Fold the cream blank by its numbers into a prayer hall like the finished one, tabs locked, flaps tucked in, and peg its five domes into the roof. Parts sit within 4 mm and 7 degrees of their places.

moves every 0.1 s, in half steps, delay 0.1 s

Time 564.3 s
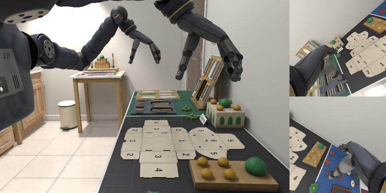C514 R534517369500600500599500489096t515488623i521606624m504606625r487607622l472604602e470482302 L500518484500600500401500511096t515512623i521394624m504394625r487393622l472396602e421519517

hold
R500494500 L500494500
R500480500e500482500 L500480500e500480500
R500466500e500464500 L500466500e500466500
R498460498e500458498 L498460500e500462498
R498470498e500470498 L498470498e500472498
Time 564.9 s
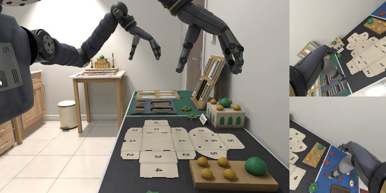C514 R535512369500600500599500489096t515488623i521606624m504606625r487607622l472604602e470478302 L500513484500600500401500511096t515512623i521394624m504394625r487393622l472396602e421515517

hold
hold
hold
hold
hold
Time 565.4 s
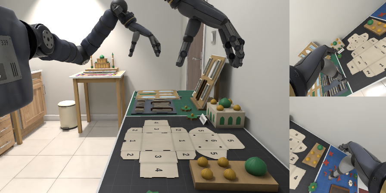C514 R535510369500600500599500489096t515488623i521606624m504606625r487607622l472604602e470475302 L500510484500600500401500511096t515512623i521394624m504394625r487393622l472396602e421512517

B499500501
L500498500 B495500507
B486500520
L496498502 B475499535
R490494506 L490496506 B465498549
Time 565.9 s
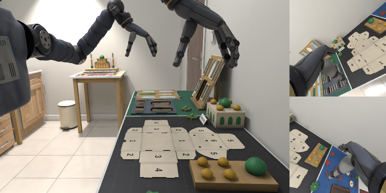C514 R532510374499600500600501492096t515488623i521606624m504606625r487607622l472604602e469475304 L493510488499600500400499508096t515512623i521394624m504394625r487393622l472396602e416511518

R488492508 L486496506 B457498560
B451497567
B447497572
L498498498 B446496575
R498498498 B446496574
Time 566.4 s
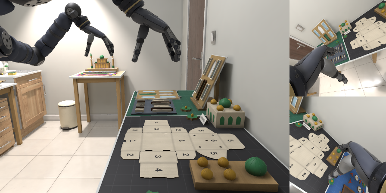C514 R504510411500600500599500516096t515488623i521606624m504606625r487607622l472604602e462474326 L439510512500600500401500484096t515512623i521394624m504394625r487393622l472396602e362512522

B448496571
B453497563
B459498555
L508500496 B468498543
R508504496 B477499531
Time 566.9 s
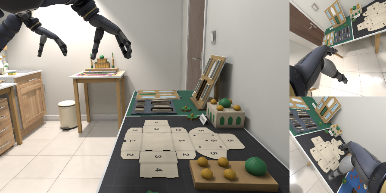C514 R468509439500600500592500539096t515488623i521606624m504606625r487607622l472604602e447474348 L381510521500600500408500461096t515512623i521394624m504394625r487393622l472396602e302512512

B488499516
R508504498 L510502500 B499499507
B510500511
B521500525
L502500504 B532501539
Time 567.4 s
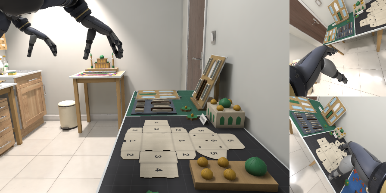C514 R463509445500600500590500545096t515488623i521606624m504606625r487607622l472604602e445474353 L372510522500600500411500455096t515512623i521394624m504394625r487393622l472396602e288512508

R500502508 L498502506 B542501550
B550502559
L502504504 B557503567
R502502502 L500502502 B563504574
B567505577
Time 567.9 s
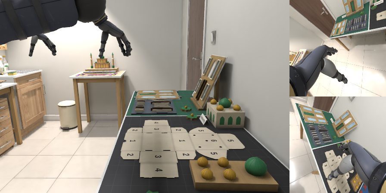C514 R468509484500600500579500561096t515488623i521606624m504606625r487607622l472604602e466475386 L363510542500600500421500439096t515512623i521394624m504394625r487393622l472396602e285512510

B569505578
B569505578
B567505575
B562505571
L498498498 B557504564
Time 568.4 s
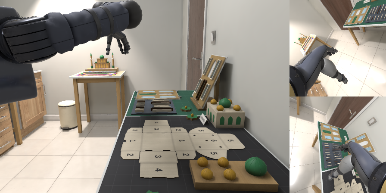C514 R462510540500600500559500581096t515488623i521606624m504606625r487607622l472604602e487475445 L345510566500600500441500419096t515512623i521394624m504394625r487393622l472396602e278512513

B550504555
B541503544
R500498496 B531502533
L500496494 B521502520
R502496492 L502496494 B510501509
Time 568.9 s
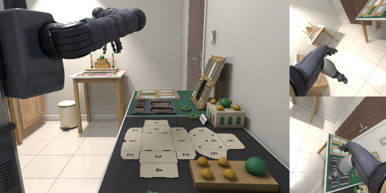C514 R449510573500600499543500590096t515488623i521606624m504606625r487607622l472604602e491474487 L330510578500600500457500410096t515512623i521394624m504394625r487393622l472396602e273512514

L504496496 B502501498
B499501489
R502498496 B500501480
B500501471
R504502502 L504502504 B500501461
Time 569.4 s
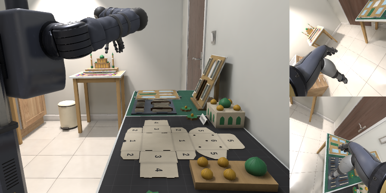C514 R455509571500600500546500589096t515488623i521606624m504606625r487607622l472604602e493474488 L335509580500600500454500411096t515512623i521394624m504394625r487393622l472396602e275511518

B500501453
R504498496 B500501445
B500501438
R502500498 B500501432
L502500500 B500501428
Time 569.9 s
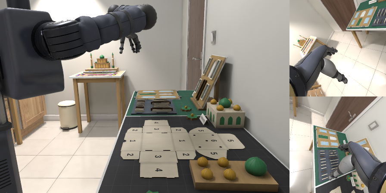C514 R481509554500600500563500578096t515488623i521606624m504606625r487607622l472604602e502475467 L365510587500600500437500422096t515512623i521394624m504394625r487393622l472396602e292511536

B500501423
L502498498 B501501420
B501501417
B501501416
R500500498 B500501416
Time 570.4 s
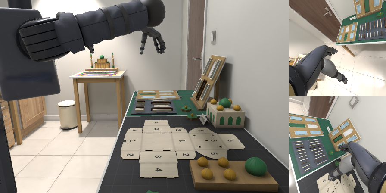C514 R511509522500600500583500556096t515488623i521606624m504606625r487607622l472604602e506475433 L411510587500600500417500444096t515512623i521394624m504394625r487393622l472396602e325510559

B500501418
B501501421
B501501425
B501502428
B501502433
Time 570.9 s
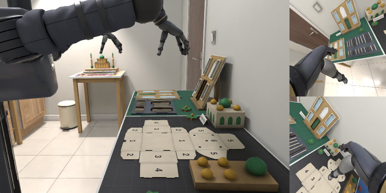C514 R531510482500600500595500530096t515488623i521606624m504606625r487607622l472604602e500475398 L454510573500600500405500470096t515512623i521394624m504394625r487393622l472396602e364510572

B501502440
L498500500 B501502447
R500498502 B501502455
L498500502 B501502463
R498500504 L498500502 B501502472
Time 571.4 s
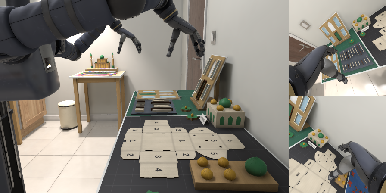C514 R538509452500600500599500510096t515488623i521606624m504606625r487607622l472604602e490475374 L480510557500600500401500490096t515512623i521394624m504394625r487393622l472396602e394511573

R498500502 B501502482
B501502491
R500500502 L498500502
hold
hold
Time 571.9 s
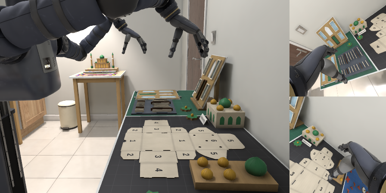C514 R539509445500600500600500505096t515488623i521606624m504606625r487607622l472604602e486475368 L486510553500600500400500495096t515512623i521394624m504394625r487393622l472396602e403511572

hold
hold
B500500500
Ri499500500m500490500r500497501
Ri497500500m500466493r500476499l501488505
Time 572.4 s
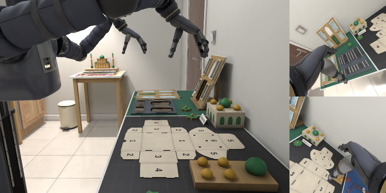C514 R539510445500600500600500505096t515488623i521606624m504606625r487607622l472604602e486475368 L486510553500600500400500495096t515512623i521394624m504394625r487393622l472396602e403511572

Ri495500500m501445471r501442481l505457504
Ri495500500m502452457r502441455l507438480
Rm502474462r503464451l505451456
Rm501493480l503479459
Rm500498493
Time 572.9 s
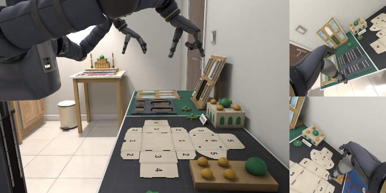C514 R539510445500600500600500505072t515488623i515605624m506544581r490540575l479538574e486475368 L486510553500600500400500495096t515512623i521394624m504394625r487393622l472396602e403511572

Rm500500495l500501492
Rr500500498
Rr500500498l500501497
Rr500501497
Rr500500498
Rr500500498 Li499500500m500507500r500502500
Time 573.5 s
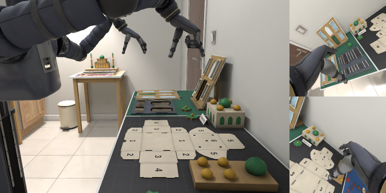C514 R539510445500600500600500505072t515488623i515605624m506544574r490540568l479539560e486475369 L486510553500600500400500495096t515512623i521394624m504394625r487393622l472396602e403511572

Li497500500m500533494r500520501l501508504
Li495500500m501555473r501551487l503537506
Li495500500m502550457r502562457l507561486
Lm502527461r502541448l506553460
Lr502514463l504526456
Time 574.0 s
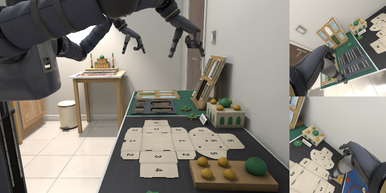C514 R539510445500600500600500505072t515488623i515605624m506544574r490540567l479539560e486475368 L486510553500600500400500495073t515512623i516395624m505453591r489456593l477449599e403511572

Lm500502493r501501487l500503474
Lm500500495l500500492
Lr500499496l501499495
hold
Lr500500498l500499497
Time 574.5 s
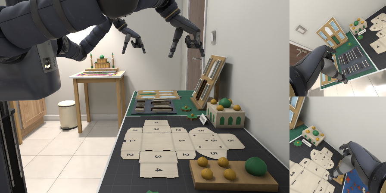C514 R539510445500600500600500505072t515488623i515605624m506544574r490540567l479539560e486475368 L486510553500600500400500495072t515512623i515395624m506456575r490460567l479461561e403511572

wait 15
L500502500
L502508498500498502500
L504518494498496504500e506510498
L506528490498496504500e508518496
L510538488498494506500e508522496
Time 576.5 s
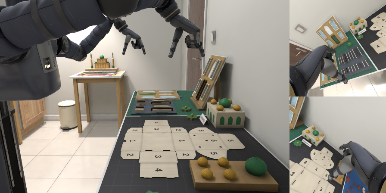C514 R539509445500600500600500505072t515488623i515605624m506544574r490540567l479539560e486475369 L486512552499600500400499493072t515512623i515395624m506456575r490460567l479461560e403512572

L512548484498492506500e510522494
L514554476498492508500e516530492
L516562470498492508500e518532490
L518566462498492508500e522536488
L518570452498494508500e528540484
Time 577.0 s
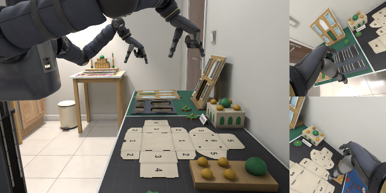C514 R539509445500600500600500505072t515488623i515605624m506544574r490540567l479539560e486475369 L489525547492600497401492487072t515512623i515395624m506456575r490460567l479461560e407519570

L520570444498494508500e532540482
L520570434500496506500e536540478
L518568424500498504500e538538476
L518564414502498504500e544536474
L516558406502500502500e548534472
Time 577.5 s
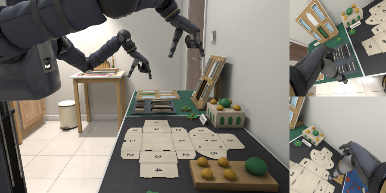C514 R539509445500600500600500505072t515488623i515605624m506544574r490540567l479539560e486475369 L494544531486599496403485482072t515512623i515395624m506456575r490460567l479461560e416529565

L514552398502502498500e550532468
L510548394502504496500e550530466
L503540390504508494500e552526464
L499532390504508490500e554520464
L495526390502510488500e554516462
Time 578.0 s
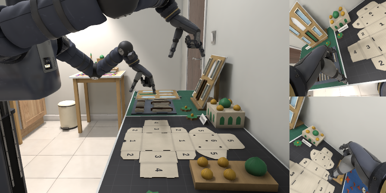C514 R539510445500600500600500505072t515488623i515605624m506544574r490540567l479539560e486474368 L498557504487599499402487485072t515512623i515395624m506456575r490460567l479461560e430537556

L490520392500512488500e552512462
L484514396500512486500e550508462
L480510402500512484500e550502462
L478506410500514484500e546500462
L474504418500514486500e544498464
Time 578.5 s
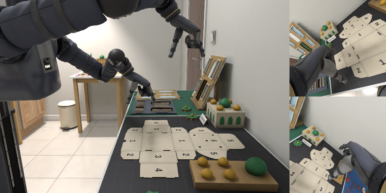C514 R539510445500600500600500505072t515488623i515605624m506544574r490540567l479539560e486475369 L496562476500600502400500494072t515512623i515395624m506456575r490460567l479461560e444540546

L474502426498512486500e540494466
L474500436498512488500e536492470
L474500446498512488500e530492474
L474500454498510490500e526494478
L478500462498510492500e522494482
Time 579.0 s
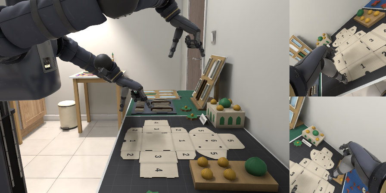C514 R539510445500600500600500505072t515488623i515605624m506544574r490540567l479539560e486475369 L489563458513599501401513506072t515512623i515395624m506456575r490460567l479461560e454539537

L484500472498508494500e516494486
L486500480498506496500e512494490
L490498486498504496500e508496494
hold
hold
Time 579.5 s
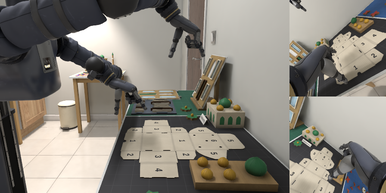C514 R539510445500600500600500505072t515488623i515605624m506544574r490540567l479539560e486475369 L485563450519598498403519512072t515512623i515395624m506456575r490460567l479461560e459537533

hold
hold
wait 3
R498502502502500502500
R496506506504498504500
R492510512508498506500
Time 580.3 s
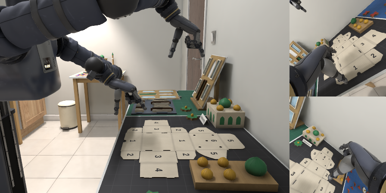C514 R539510445499600500600501505072t515488623i515605624m506544574r490540567l479539560e486475368 L485563450519598498403519512072t515512623i515395624m506456575r490460567l479461560e458537534

R486516518512498510500e502506500
R480520526516498514500e500504496
R474522532522496518500e502512494
R470524538526496522500e504520494
R464526542530498528500e504522494
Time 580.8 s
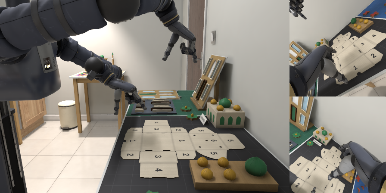C514 R534514451489599513599510508072t515488623i515605624m506544574r490540567l479539560e487477368 L485563450519598498403519512072t515512623i515395624m506456575r490460567l479461560e458537534

R458522548536498532500e504524494
R454518552540500534500e504528492
R452510554542502538500e502528488
R450502556546506544500e502530488
R450492556548508550500e502534490
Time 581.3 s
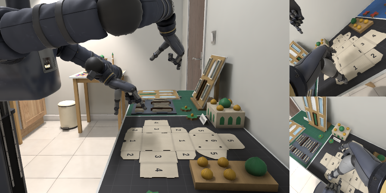C514 R520519467458578546591538518072t515488623i515605624m506544574r490540567l479539560e488484366 L485563450519598498403519512072t515512623i515395624m506456575r490460567l479461560e458537534

R454482554550512554500e502540490
R462470550554516558500e502540490
R472460544554520562500e498542484
R486454534554524568500e498542484
R504448526554528574500e496544484
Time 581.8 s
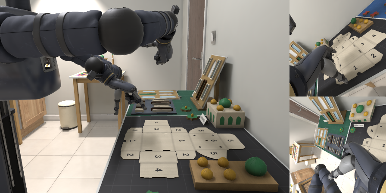C514 R509509482441519578565569532072t515488623i515605624m506544574r490540567l479539560e488493363 L485563450519598498403519512072t515512623i515395624m506456575r490460567l479461560e458537534

R520448520552532578500e496544488
R534450514550534580500e496542492
R542458514546534582500e496538498
R552470512542534586500e498532506
R558488510536536588500e500526512
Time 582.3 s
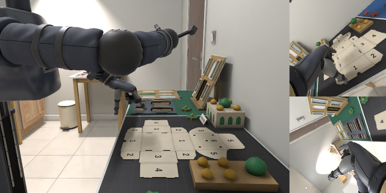C514 R518494487480449584521582554072t515488623i515605624m506544574r490540567l479539560e487504361 L485562450519598498403519512072t515512623i515395624m506456575r490460567l479461560e459537533

R566514504532538592500e498532512
R568538498528538594500e498530514
R566566494522538598500
R556590488514538600500
R548604482510538598500
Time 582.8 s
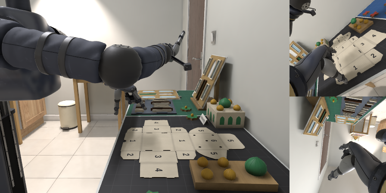C514 R539503486557447563477564574072t515488623i515605624m506544574r490540566l479539560e487511364 L485563450519598498403519512072t515512623i515395624m506456575r490460567l479461560e458537533

R544604474508538594500e498518510
R546588466510536588500e498516508
R544574460512534584500e498510504
R536568460514530580500e498506502
R520566464514528578500e498506502
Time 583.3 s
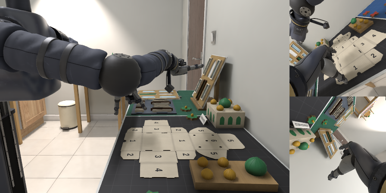C514 R552529477593509535464529589072t515488623i515605624m506544574r490540566l479539560e486516367 L485563450519598498403519512072t515512623i515395624m506456575r490460567l479461560e459537533

R504564470514524578500e498508502
R492558476514522576500e498510504
R480552482512518574500
R472542488514516572500
R464532492514512568500
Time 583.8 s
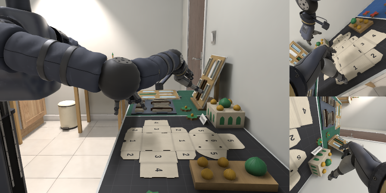C514 R551547470571567522474496597072t515488623i515605624m506544574r490540566l479539560e486518367 L485563450519598498403519512072t515512623i515395624m506456575r490460567l479461560e458537533

R460524496514510566500e500504504
R458514498514508564500e500500502
R462506490510506560500e498506502
R476508472502506552500e496512502
R494512454490506536500e496512500
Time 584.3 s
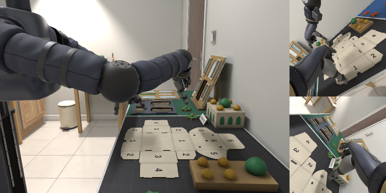C514 R539553468525593527491475596072t515488623i515605624m506544574r490540566l479539560e485520368 L485563450519598498403519512072t515512623i515395624m506456575r490460567l479461560e458537534

R508514444482506522500e496514502
R512516442480508516500e496514500
R510516444480508514500e496512500
R508516448482506512500e496510500
R504514456484506510500e496508500
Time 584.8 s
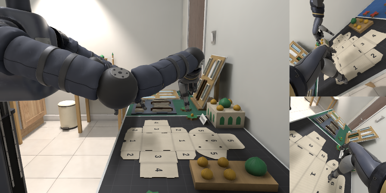C514 R540557452508599511502489599072t515488623i515605624m506544574r490540566l479539560e484524368 L485563450519598498403519512072t515512623i515395624m506456575r490460567l479461560e459537533

R504510462488506510500e496506498
R502508468490504508500e498506500
R502506476492504506500e498506502
R500504484494502504500
R500502492496502502500
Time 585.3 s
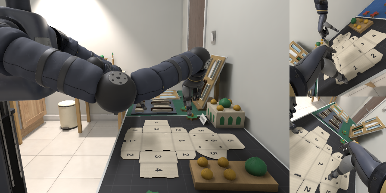C514 R540560443501600501507499600072t515488623i515605624m506544574r490540566l479539560e483526368 L485563450519598498403519512072t515512623i515395624m506456575r490460567l479461560e458537533

hold
hold
hold
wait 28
R498542506t500507502i500490502 L498538500t500493502i500513502
R496582514t500512502 L498576500t500488501i500518498
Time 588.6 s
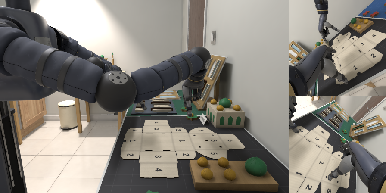C514 R540560443501600500507500600071t515488623i515605624m506544574r490540566l479539560e483525368 L485563450519598498403519512072t515512623i515395624m506456575r490460567l479461560e458537534

R496602518t500511501i500491501 L496594500t500489501i500515496e466530512
R498596518t500504500i500496500 L496586500t500490499i500506495e472524508
R498586514500500500500t500502499 L496572500t500491494i500503494e476520506
R496566512t500502500i500496500r500500499 L496554500e482516504
R498536506t500509501i500490501m500500497r500500497l500500498 L498530500t500496493r500500499
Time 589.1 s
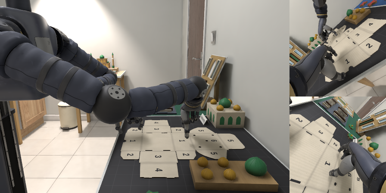C514 R540585447500600500507500600053t515500624i515593625m506544574r490540566l479539560e480535374 L485585450519598498403519512043t515494622i515415618m506456575r490460567l479461560e451544536

Rt499500500i500501500m500499500r499500500l501500500 Lt500498497i500501500
Rt500498500m500500501r500500501 L500500500t499499497i500500499
Rt500496499l500500501
hold
R500500500 Lt500500499
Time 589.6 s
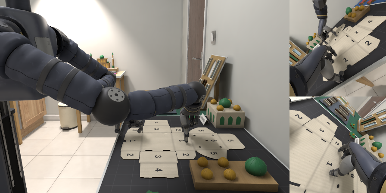C514 R539588447500600500507500600053t515501624i515593625m506544575r490540566l479539560e479536375 L484587450519598498403519512040t515491616i515416616m506456575r490460566l479461559e450545536

hold
R500502500 Li500500501
R500512500
R500524500
R500530500
R498536498
R498538498
